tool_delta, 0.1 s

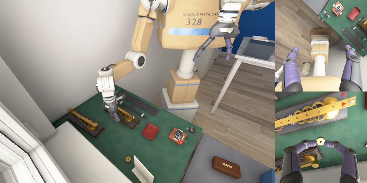R -142 558 440, 0 100 -1, 57 -1 -82, 17, tips 0 -18 130, 0 15 130. L 326 257 535, 0 100 0, -100 0 -5, 126, tips 0 75 146, 0 -74 147. Base. Camera 1448, -2 64 77, 100 2 0

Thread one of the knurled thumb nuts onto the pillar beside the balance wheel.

R509459482500501497485t500504498i500494497 L500500500 B500500500
